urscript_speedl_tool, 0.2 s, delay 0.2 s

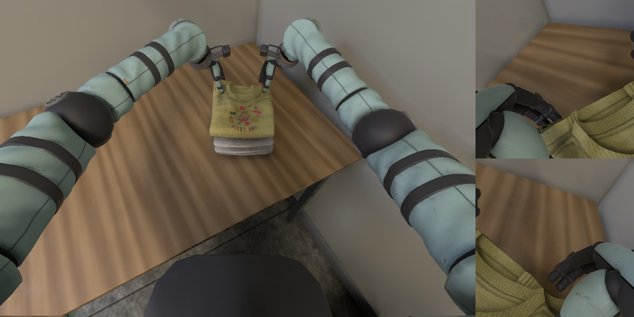R 81 459 550, -30 93 -21, -4 21 98, 45, tips 12 10 104, 18 69 105, 3 68 105. L -51 459 546, 32 93 -18, 3 -21 -98, 45, tips 13 -10 104, 18 -68 105, 3 -68 105. Base. Head 0 52. Camera 557, 0 86 51, 100 0 0

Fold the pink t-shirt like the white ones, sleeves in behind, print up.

speedl(in_tool([0.002, 0.020, -0.009, -0.14, -0.01, -0.05]), a=5) # right
rq_move(82) # right
set_thumb([0.000, -0.010, 0.000]) # right
set_index([0.000, 0.010, 0.000]) # right
set_middle([0.000, 0.011, 0.000]) # right
speedl(in_tool([0.000, -0.019, -0.007, 0.13, 0.00, 0.05]), a=5) # left
rq_move(82) # left
set_thumb([-0.001, 0.010, 0.000]) # left
set_index([0.000, -0.011, 0.000]) # left
set_middle([0.000, -0.011, 0.000]) # left
set_base([0.000, 0.000, 0.00])
set_head([0.00, 0.00])
